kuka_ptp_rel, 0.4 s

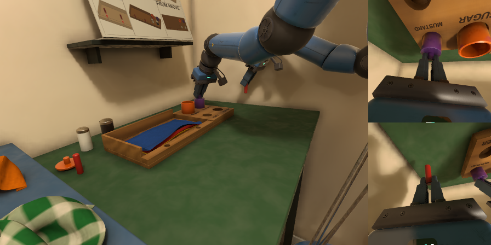R joints 19 -3 119 7 -85 -13, 498 -330 117, 52 -4 -85, 8 100 0, 13. L joints -36 33 61 -7 -62 13, 635 -159 88, 50 -23 -84, 42 91 0, 12. Torso joints 683. Base. Camera 170 531 249, 59 -74 -33, -79 -61 -6

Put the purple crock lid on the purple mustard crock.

R: GRIP(7.6)
L: PTP_REL {A1 0.00, A2 0.03, A3 -0.07, A4 0.00, A5 0.02, A6 0.01}
L: GRIP(30.4)
